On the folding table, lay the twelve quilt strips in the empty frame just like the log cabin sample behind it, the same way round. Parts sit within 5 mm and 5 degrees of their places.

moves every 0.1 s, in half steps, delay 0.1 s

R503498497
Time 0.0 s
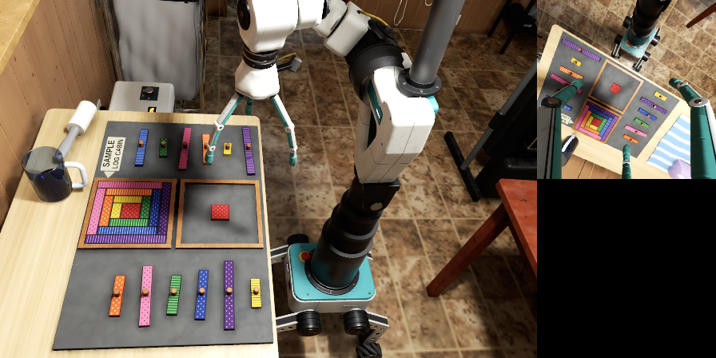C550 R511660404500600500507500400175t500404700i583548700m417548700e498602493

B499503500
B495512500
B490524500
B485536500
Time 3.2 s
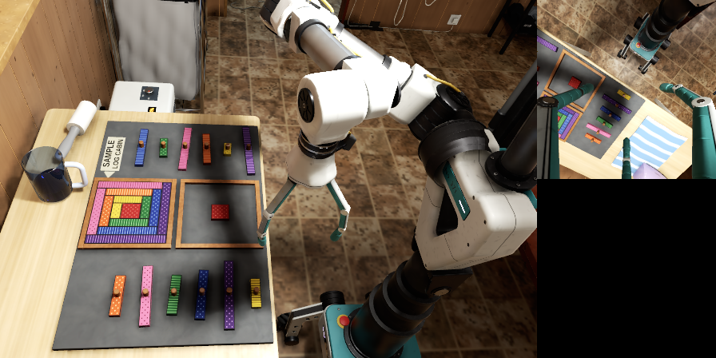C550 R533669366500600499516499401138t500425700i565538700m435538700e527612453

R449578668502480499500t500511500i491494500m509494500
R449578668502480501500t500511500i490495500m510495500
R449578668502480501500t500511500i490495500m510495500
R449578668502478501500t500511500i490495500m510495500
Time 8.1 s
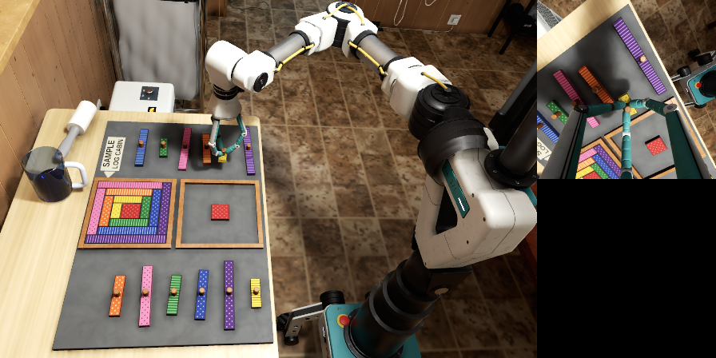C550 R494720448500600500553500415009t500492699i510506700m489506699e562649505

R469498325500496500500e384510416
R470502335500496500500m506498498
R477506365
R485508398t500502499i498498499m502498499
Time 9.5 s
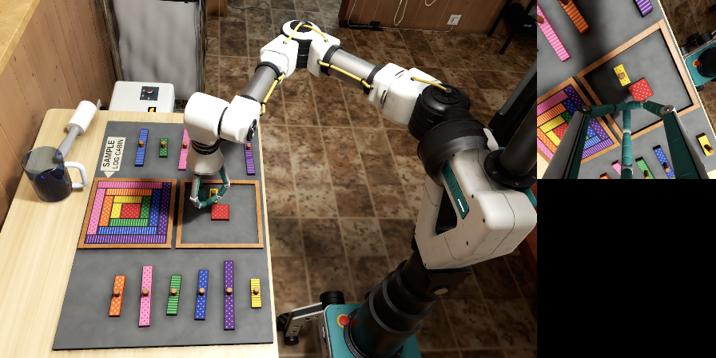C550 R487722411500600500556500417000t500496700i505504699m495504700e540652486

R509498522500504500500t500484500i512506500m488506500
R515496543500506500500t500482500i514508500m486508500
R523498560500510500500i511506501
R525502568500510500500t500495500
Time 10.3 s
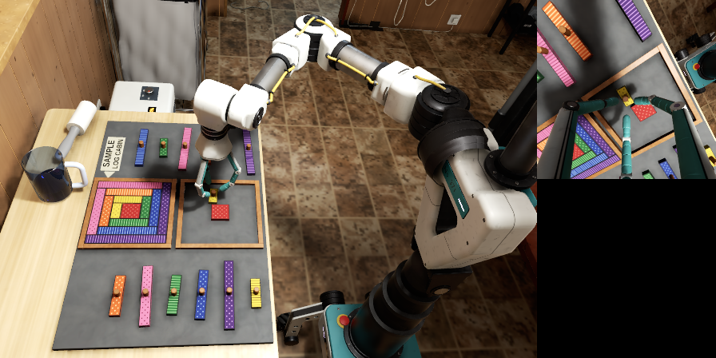C550 R491723424500600500551500414034t500477699i520511699m480512699e549652495

hold
R502506501
hold
hold
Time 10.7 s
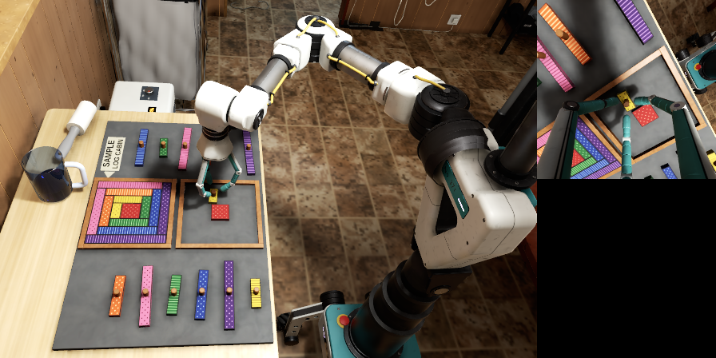C550 R491726425500600500550500413034t500477699i520511699m480512699e550653496

R501498498
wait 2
R501510498t500504500i496498500m504498500
R501520498
R501528498t500505500i496498500m504498500
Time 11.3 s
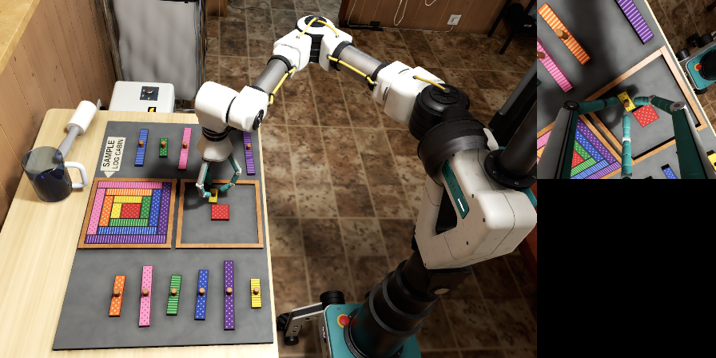C550 R491726425500600500550500413032t500477699i519511700m481511699e550653496

R501524498t500504500i496498500m504498500
Rt500504500i496498500m503498500
Rt500504500i496498500m503498500
R504502499t500504500i496497500m503498500
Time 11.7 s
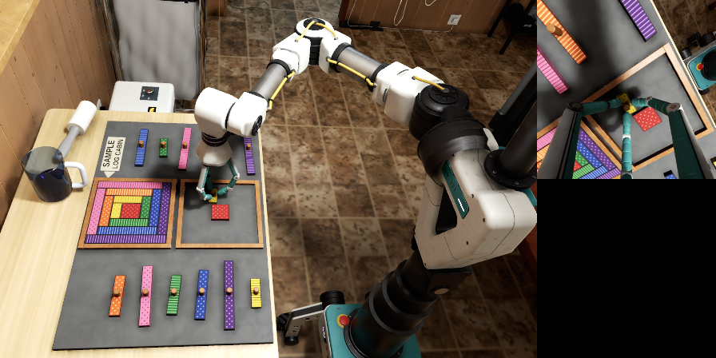C550 R491730425500600500550500413020t500484699i514508699m486508699e550655495

Rt500504500i496497500m503498500
Rt500504500i496498500m503498500
R501496498t500505500i495498500m504498500
R501484498t500501499i498499499m501499499
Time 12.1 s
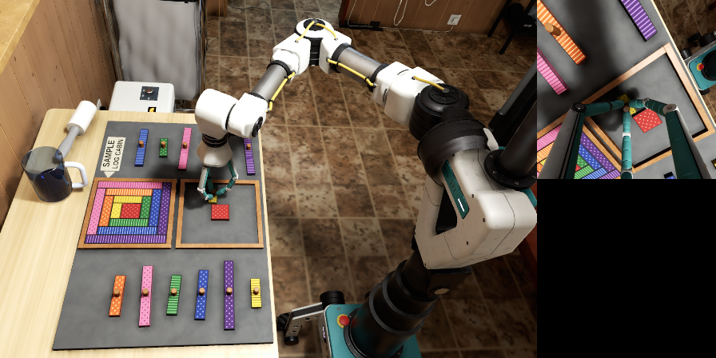C550 R491731425500600500550500413011t500488699i510505700m489507699e550655496

R501470496t500504498i494496497m505497498
R499452490500498500500t500503498
R496442480i495497498e484474488
R489446457500494500500
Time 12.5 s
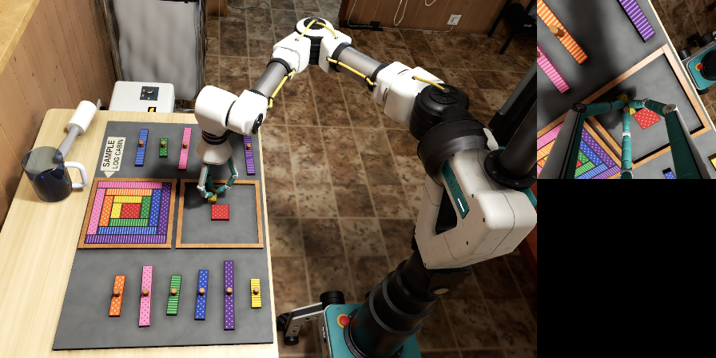C550 R491727424500600500550500414010t500489699i509505699m489506699e549653495

R483460436502490499500
R480480429502490499500
R481496432500490500500
R488502454500494500500
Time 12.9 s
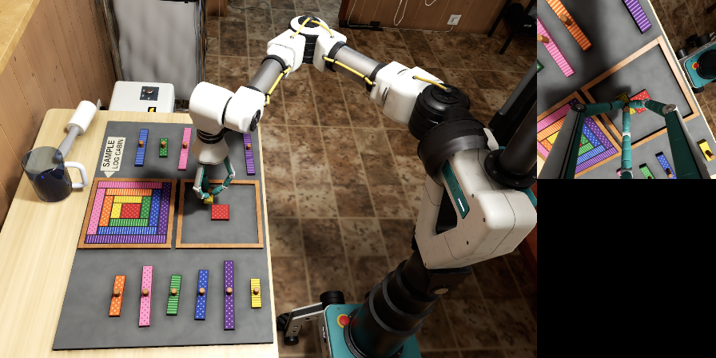C550 R488721416500600500554500416010t500489699i509505699m489506699e542652488

R494504475
hold
R501502496
hold
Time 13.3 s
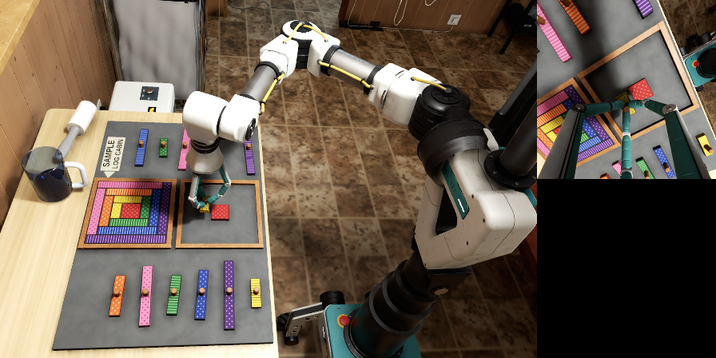C550 R487722411500600500556500417010t500489699i509505699m489506699e540652486

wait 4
R504496499
hold
hold
hold
R502518501498496499500
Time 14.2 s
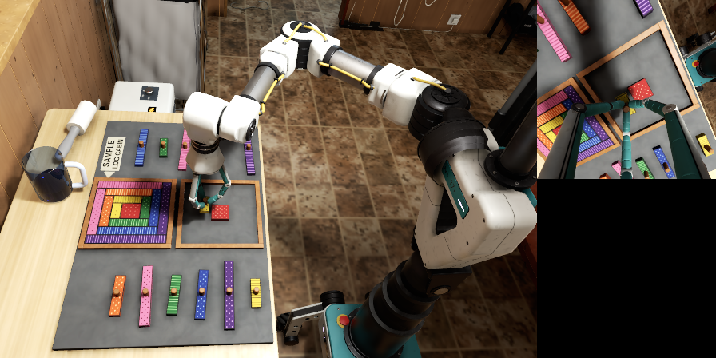C550 R487722411500600500556500417010t500489699i509505699m489506699e540652486

R503536503498492499500
R505546503
R504544501
R506530500
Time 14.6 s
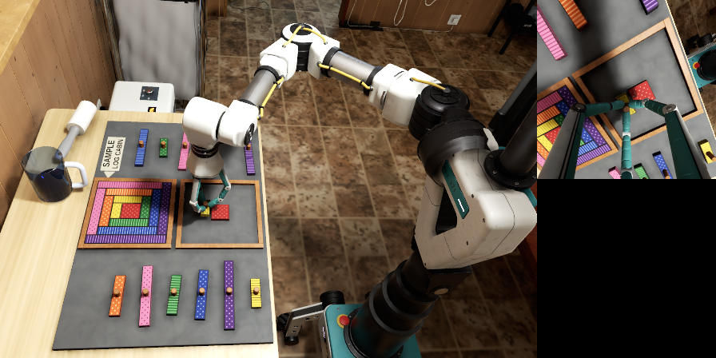C550 R487728412501600499559499419010t500489699i509505699m489506699e541655487

R510520499
hold
Ri496496498m506498498
hold
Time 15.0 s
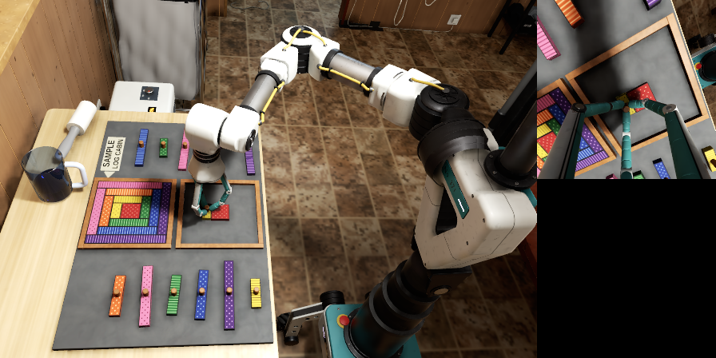C550 R488731412501600499559499419010t500489699i509505699m489506699e541656487

hold
Rt500502500i498499499m503499499
R504500499t500501500i500501500m499500500
R504498499t500499500i501501500
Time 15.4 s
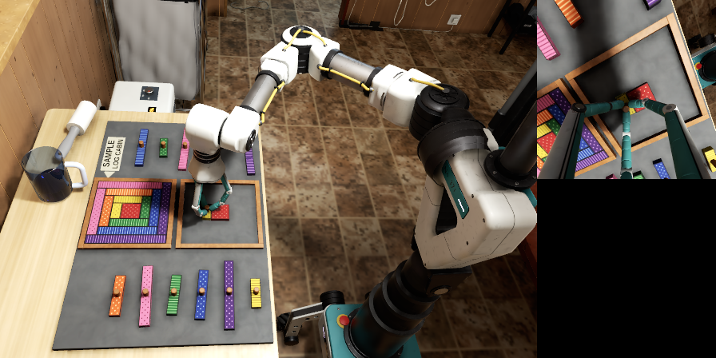C550 R488731412501600499559499419010t500488699i509505699m489506699e542656487

R504494499t500498500i501501500m499501500
R503486497t500498500i502501500m498501500
R503474497t500497500i503502500m498502500
R505462490t500492500i509505500m493504500
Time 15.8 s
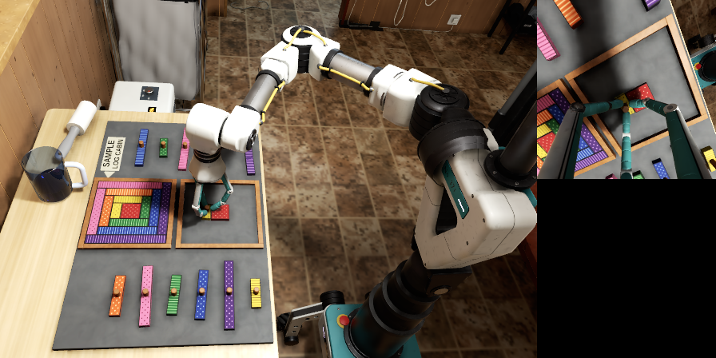C550 R489730412501600499559499419016t500486699i511506699m487507699e542656487

R513452479t500492500i509505500m493504500
R528456449t500494500e483480484
R548464418e472488471
R569478385500502500500t500499500e457494448
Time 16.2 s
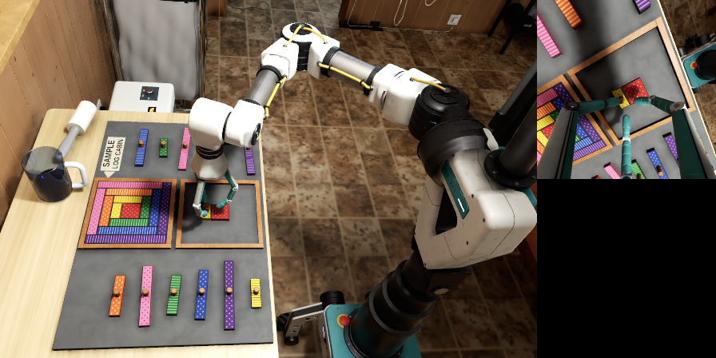C550 R492723406501600499559499419033t500477699i520511699m480511699e539653485

R582488360e445502431
R591494347500502500500e438506412
R596498341502502499500e433506397
R596498341502504499500e435510384
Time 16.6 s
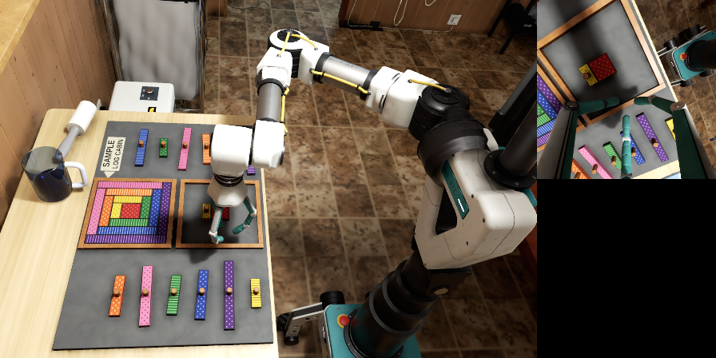C550 R503722387500600499558499419034t500477699i520511699m480511699e532653476

R595498345e439510376
R586502363
R572506386500502500500
R549510422
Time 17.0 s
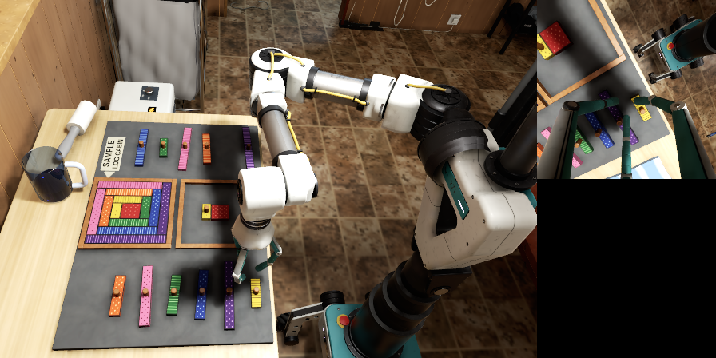C550 R518723362500600500557500418034t500477699i520511699m480511699e521655453

R530514453
R514516479
R506514492
R503508497
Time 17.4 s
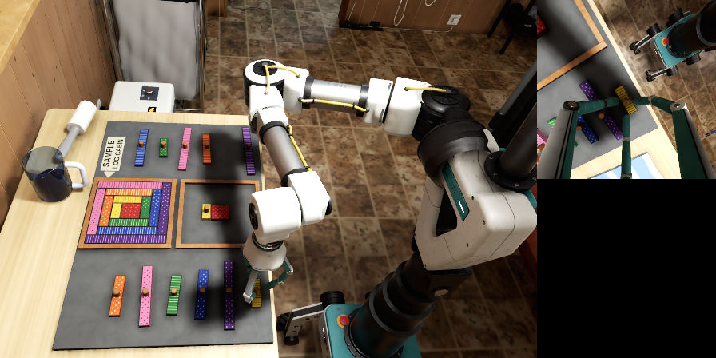C550 R522725356500600501556500417034t500477699i520511699m480511699e519656447

hold
hold
hold
R501512502t500502500i498499500m502499500
R499524504501502502500t500505500i496498500m504498500
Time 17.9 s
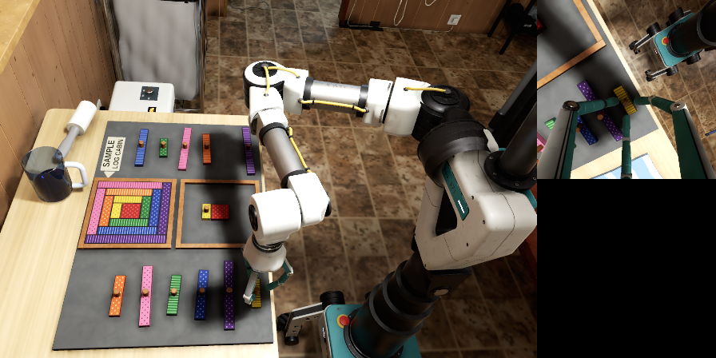C550 R522726356500600500556500417034t500477699i520511699m480511699e519657447

R499530504
R501526502t500505500i496498500m504498500
Rt500505500i496498500m504498500
R501508498i496498500m504498500
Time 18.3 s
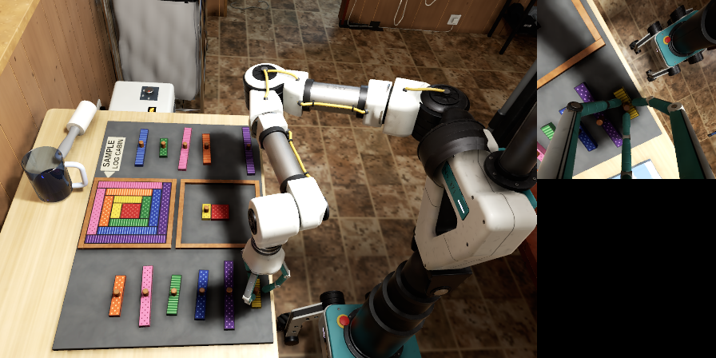C550 R522730357500600500555500417022t500483699i515509699m484509699e520660448

Rt500505500i496498500m504498500
Rt500505500i496498500m504498500
Ri496498500m504498500
R504496499t500505500i496497500m504498500
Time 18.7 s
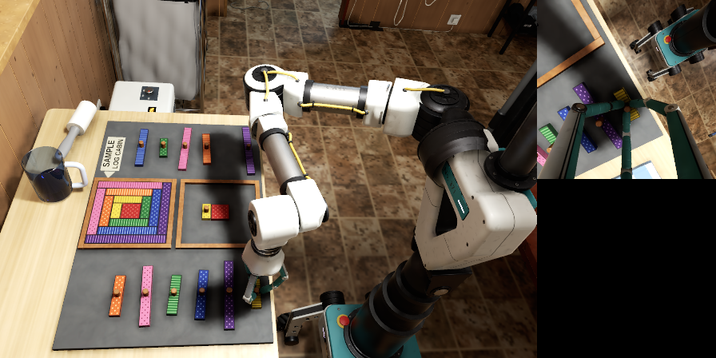C550 R521731357500600500555500417011t500489700i510506700m489506700e520660448

R504486499t500502499i498498499m502499499
R502472499t500504499i495497498m505497498
R499452504500496500500t500503498
R494442514500488500500
R485446540500472500500
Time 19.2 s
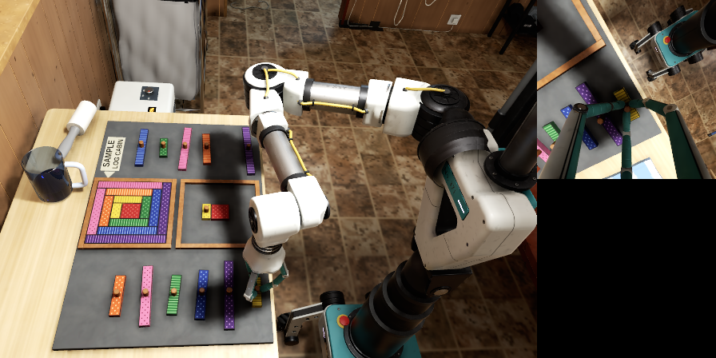C550 R521726357500600500556500417010t500490699i510506700m490506699e520657449

R472456567500454500500
R460472596500434500500
R452484615500420500500
R448492625500410500500e557486616
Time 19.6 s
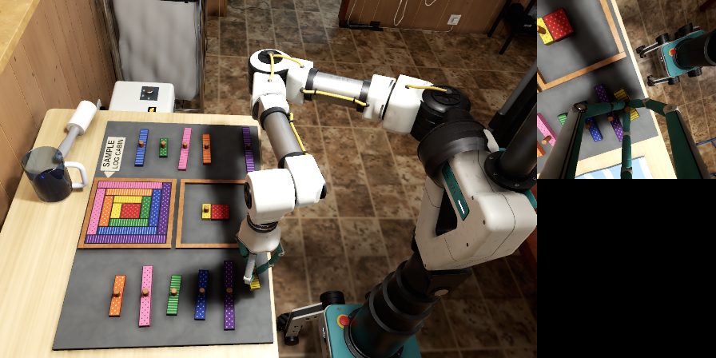C550 R518721366500600500572500430010t500490699i510506700m490506699e522654457

R446496630502406499500e562486613
R444498632502406499500e566488605
R444498632502406501500e570490600
R445498634502406501500
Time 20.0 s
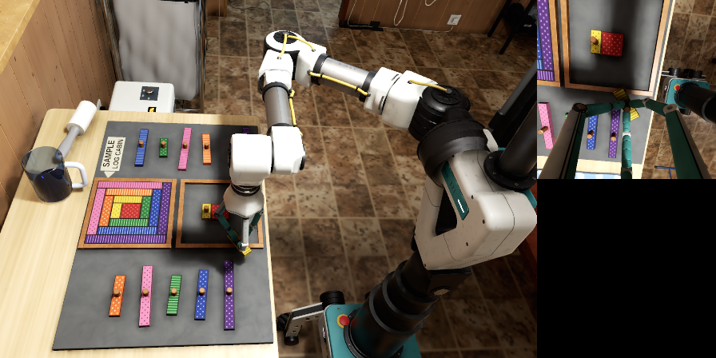C550 R508720388500600500598500478010t500490699i510506700m490506699e534652478

R447498633502404501500
R448500629502406499500
R450502622500412500500
R460506600500428500500
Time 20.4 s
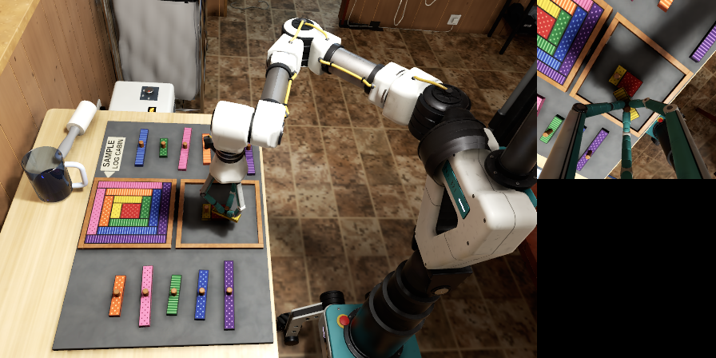C550 R500720407500600500598500522010t500490699i510506700m490506699e542651488

R470508574501446502500
R482508545501466502500
R490506522
hold
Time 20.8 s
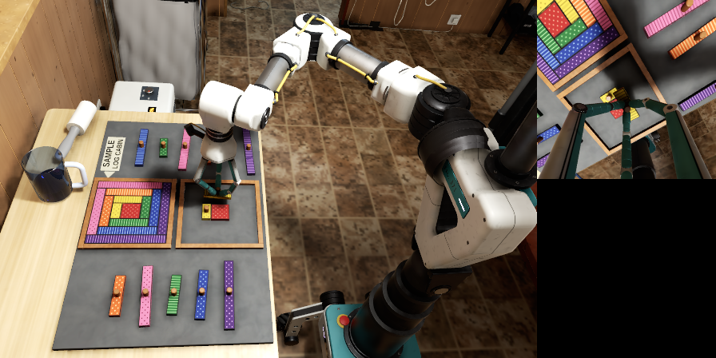C550 R494721420500600500585500553010t500490699i510506700m490506699e548651494

hold
hold
hold
R501518498502498499500
R501536496504496499500
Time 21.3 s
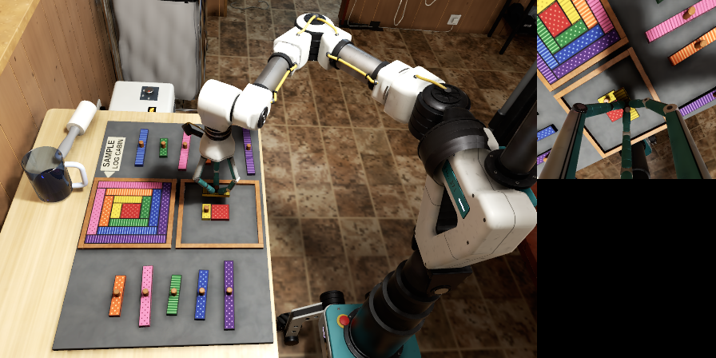C550 R493722422500600500583500556010t500490699i510506700m490506699e549651495

R501546496503496497500
R501542496
R502530493
R501518491
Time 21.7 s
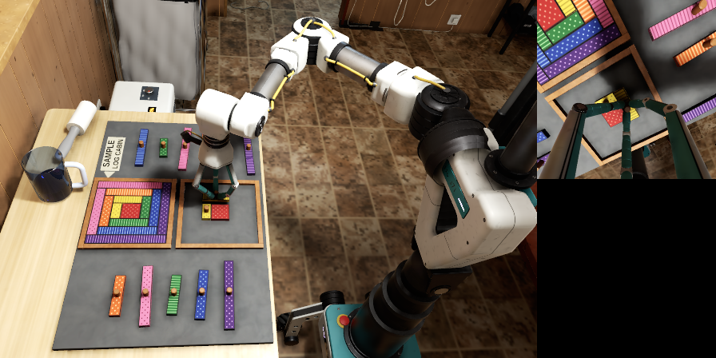C550 R493728421501600501582498557010t500490699i510506700m490506699e548654494

R501508491e498498499
hold
hold
hold
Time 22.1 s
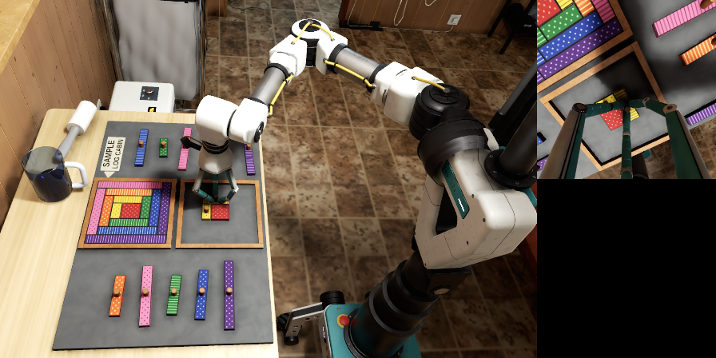C550 R493731421501600501582498557010t500490699i510506700m490506699e547654493

Rt500502500i494497498m505497498
hold
Ri496498498m504498498
Rt500501499i499499499m501499499
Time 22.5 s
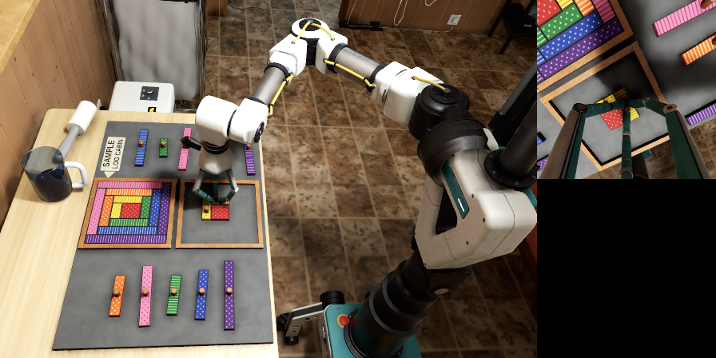C550 R493731420501600501582498557010t500490699i510506700m490506699e547654493

R501500498t500500499i501500500m499500500
R501498498t500499499i501501500m499501500
R501494498t500498500i502501500m498501500
R501486498t500497500i502501500m498502500
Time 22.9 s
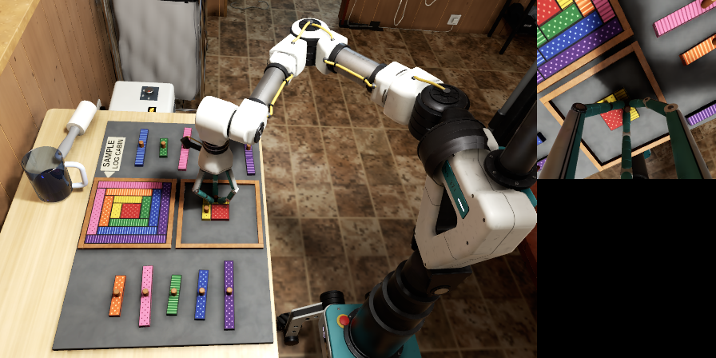C550 R493731420501600501582498557012t500489699i511507699m489506699e547654493

R502474499t500494500i505503500m495503500
R497462505t500489500i509505500m491505500
R490452514500504500500t500486501i511507500m488506500
R469456535500512500500t500489501i508505500
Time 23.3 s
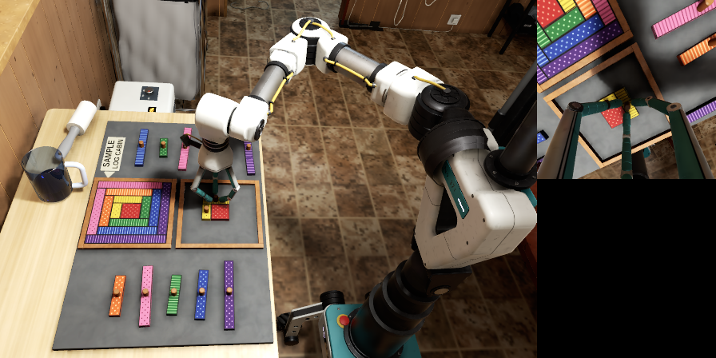C550 R493728421501600501582498557025t500482699i517510699m484510699e547653493

R445466559501520502500
R421478585501528502500m499501500
R404488603499534502500
R395492614499538502500
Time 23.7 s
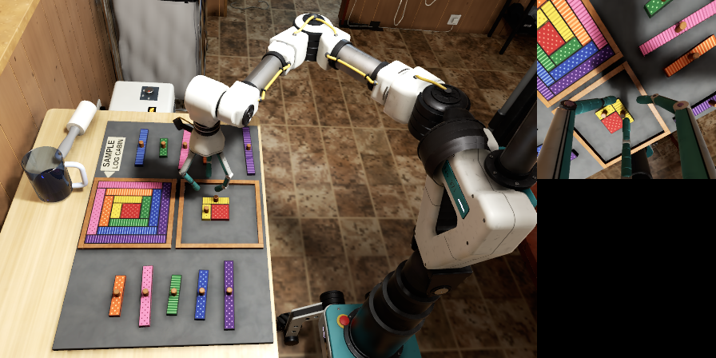C550 R485723428501600501587499550045t500471700i525515700m475514699e548651494

R390496619501540502500e491494492
R390496619501540502500
R392496617501538502500
R406496604501534502500
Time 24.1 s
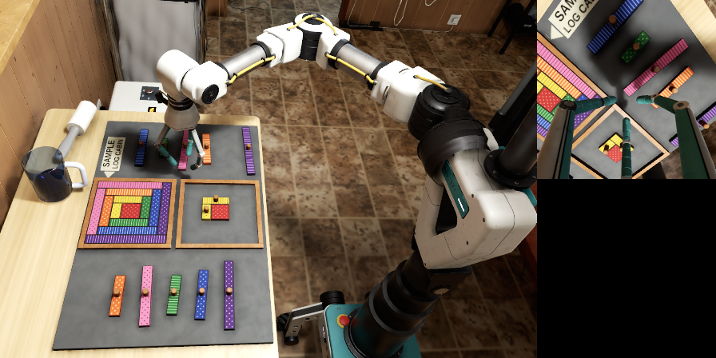C550 R468722446501600500595499531045t500471700i525515700m475515699e547650493

R422498587501528502500
R449498560501520504500
R471500534
hold
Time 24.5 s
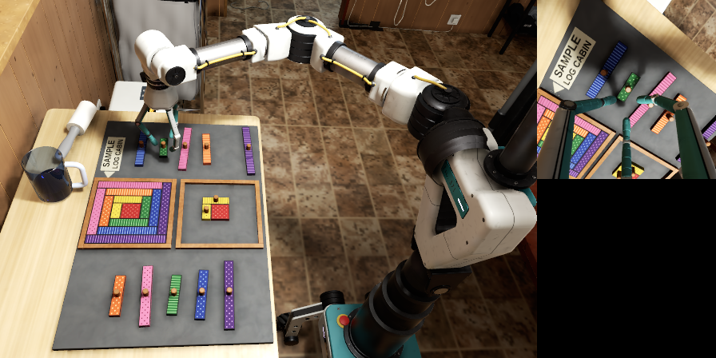C550 R454722461501600499599499515045t500471700i525515700m475515699e543650489

hold
hold
R501498498
hold
hold
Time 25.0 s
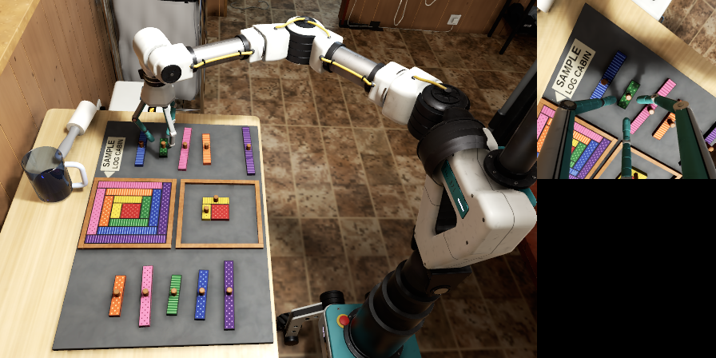C550 R452723463500600500599500513045t500471700i525515700m475515699e542651489

R501502502t500503500i498498500m502499500
R500506506t500505500i496497500m504498500
R501512510t500505500i496497500m504498500
R499514511500502500500t500505500i496498500m504498500
R499514511t500505500i496498500m504498500
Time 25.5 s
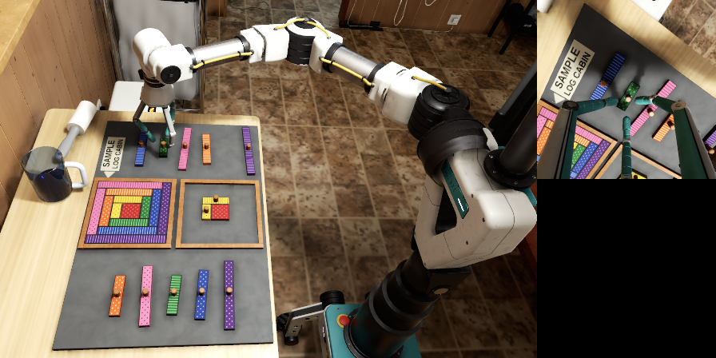C550 R452724464500600500599500513037t500476700i521512699m478513699e542651488

R499514509t500505500i496498500m504498500
R501518504t500505500i496498500m504498500
R502522501t500505500i496498500m504498500
R502522499t500505500i496498500m503498500
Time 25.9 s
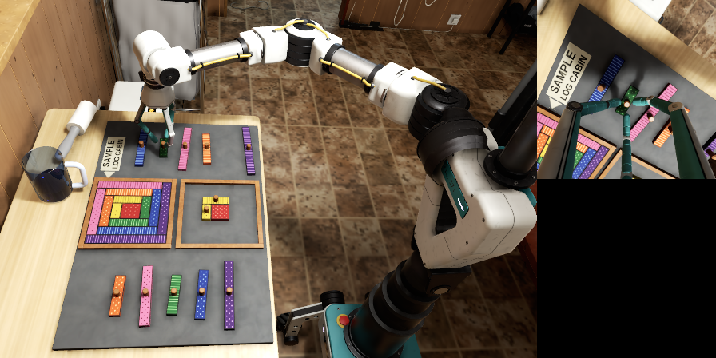C550 R452727466500600500599500512024t500483700i516509699m483510699e542653488

R502520499t500505500i496498500m503498500
R501514498t500505500i496498500m503498500
Rt500505500i496497500m503498500
Rt500505500i496497500m503498500
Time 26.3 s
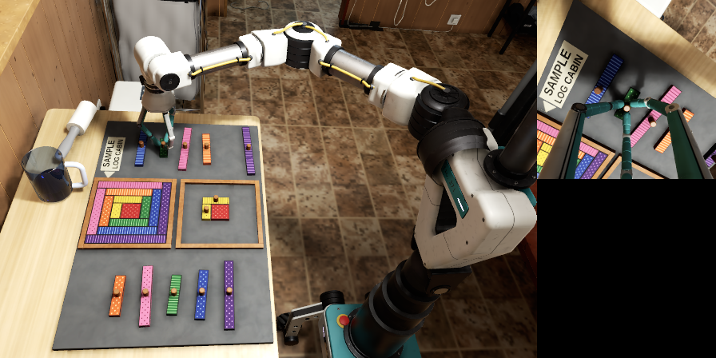C550 R452731466500600500599500512014t500489700i512507699m487508699e542654488

R503496497t500502500i500499500m504498500
R503484497t500503499i496498499m503498499
R503470497t500504498i494497497m505497498
R508452493i493497497m504497498e496478501
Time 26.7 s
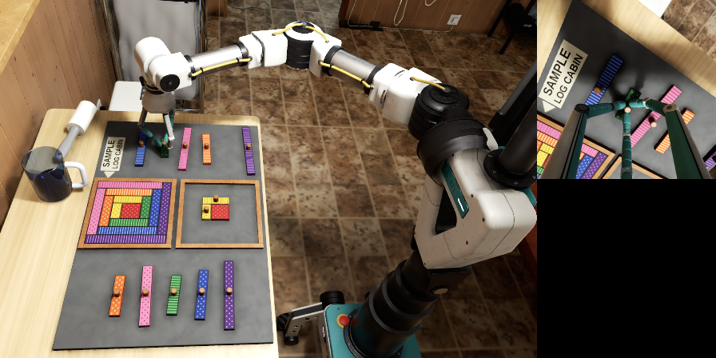C550 R452730466500600500599500512009t500492700i510505700m489507700e542653488

R518440484
R545442461i495498498m505497498
R572456436499502498500
R600472409
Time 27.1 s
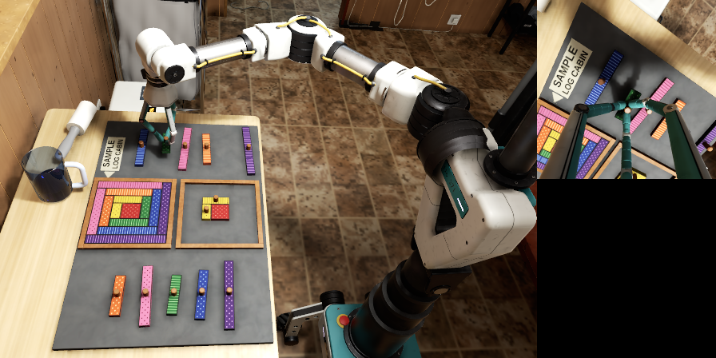C550 R455722463499600500599501512009t500492699i510505699m488507699e543650490

R619484390499504498500
R630492378
R635496375500504500500e534500527
R637496374e525498520
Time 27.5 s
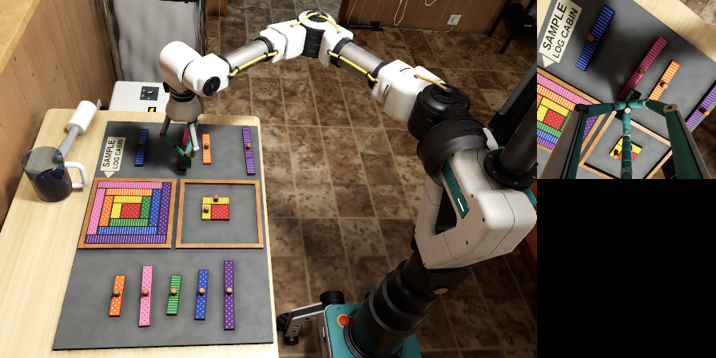C550 R473720446499600500599501510009t500492699i510506699m488507699e550650496

R637498374499504498500e511498509
R634500377
R627504383
R605506405499502498500
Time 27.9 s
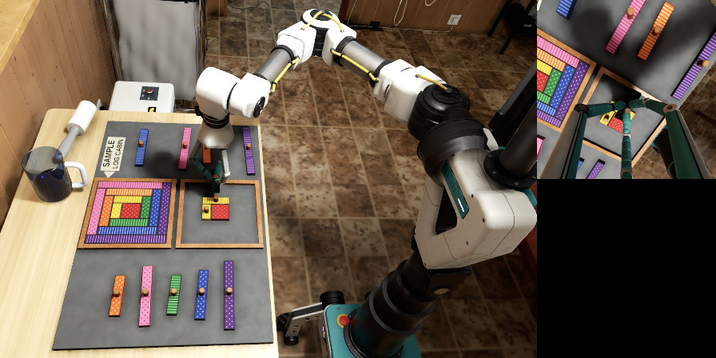C550 R494720427499600500600501508009t500492699i510506699m488507699e552650498

R581508429
R549508456499502498500
hold
R511504488
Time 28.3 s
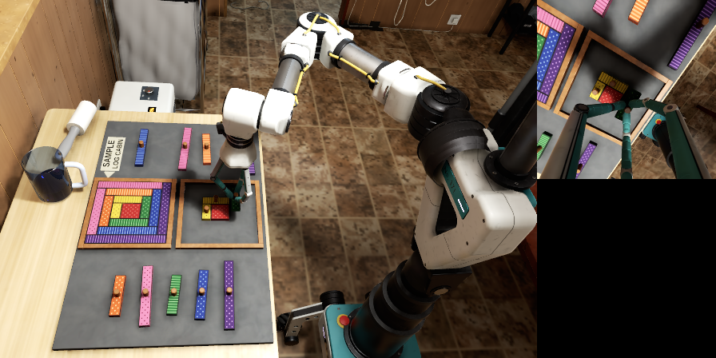C550 R506722416500600500600500507009t500492699i510506699m488507699e550651496

hold
hold
hold
Ri494499499m506498498
hold
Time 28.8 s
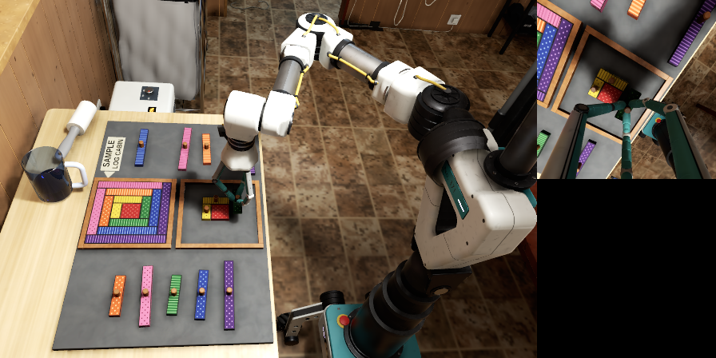C550 R507722416500600500600500507009t500492699i510506699m488507699e550652496

R500496500
R496494501498500499500
R493496504
R493512504498502499500
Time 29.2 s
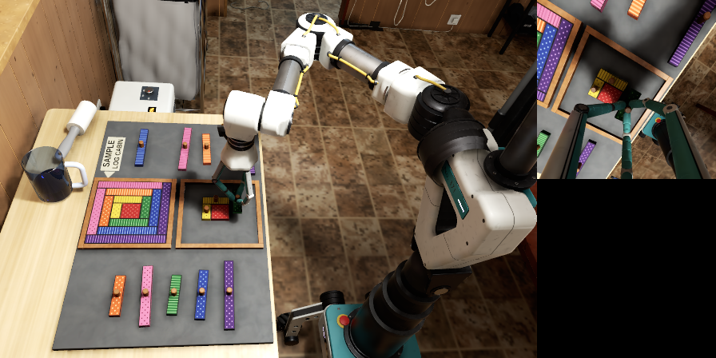C550 R506722416500600500600500507009t500492699i510506700m489507699e550651496

R496532501
R500542500
R501542498
R497530497
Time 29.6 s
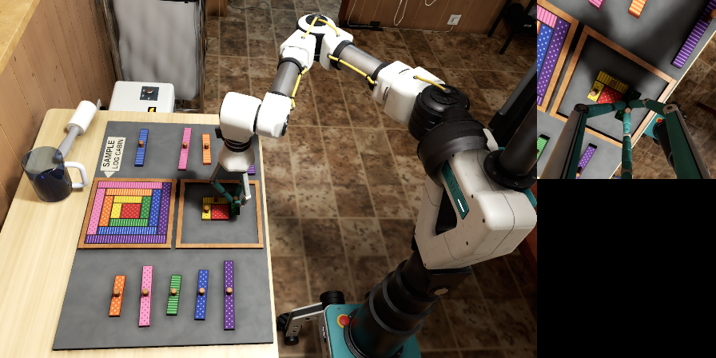C550 R505727416501600499600499506009t500492699i510506700m489507699e551654496

R495518497
R495508497
R498502499
hold
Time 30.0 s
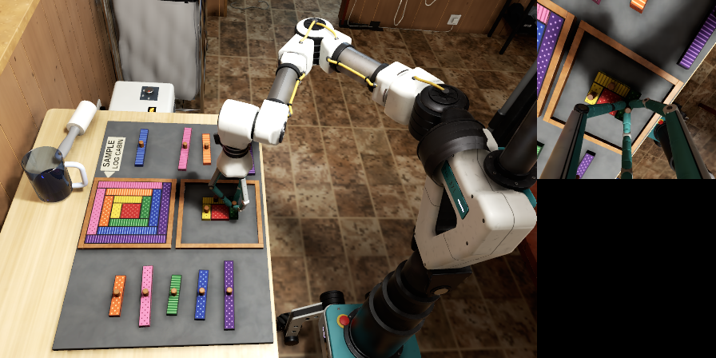C550 R504730416501600499600499506009t500492699i510506700m489507699e550655496

hold
hold
R501500498t500501500i496498498m504498498
Ri499499500m502499500
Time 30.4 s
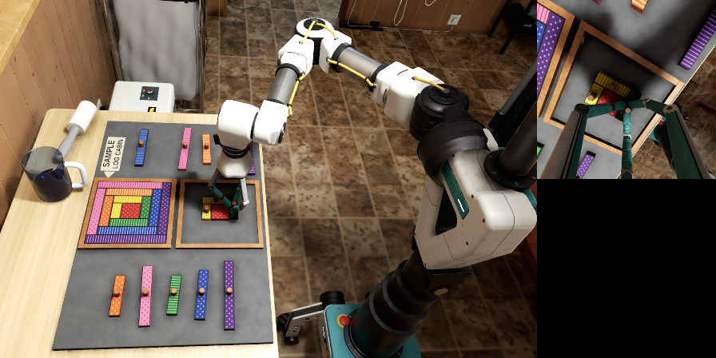C550 R504730416501600499600499506009t500493699i510507700m488508699e550655496

Rt500499500i501500500m499500500
R502494499t500499500i501501500m499501500
R502486499t500498500i502501500m498501500
R501476498t500497500i502501500m498501500
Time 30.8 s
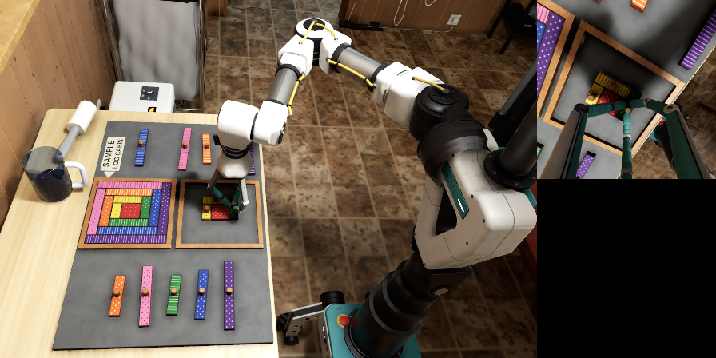C550 R504730416501600499600499506012t500492699i511507700m487509699e550655496

R500464492t500492500i505503500m495503500
R494458481500498500500t500487500i509505500m491505500e486478490
R482460453t500489500i507503500m493503500
R466468425500496500500m497501500
